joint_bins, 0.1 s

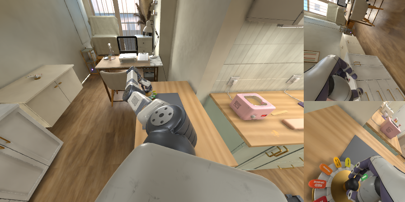R joints 59 39 66 31 -78 -92 94, 344 -791 86, 0 -1 -100, -93 -36 1, 22, tips 13 27 124, 25 63 125, 6 66 125, -10 43 56, -22 42 51. L joints 93 93 -80 125 99 -49 -48, 480 339 324, 55 15 -82, -35 93 -6, 12, tips 15 -28 125, 16 -66 126, 7 -43 74, -10 -40 66, -22 -39 59. Torso joints 782. Base. Head -73 42. Camera 75 -80 640, 22 -71 -67, -96 -29 0

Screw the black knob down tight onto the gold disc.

127 126 129 132 129 127 125 20 126 120 132 129 132 129 128 133 131 128 128 128 128 128 128 128 128 128 128 128 128 128 31 128 128 128 128 128 128 128 128 128 128 128 128 128 128 128 128 128 128 128 128 128
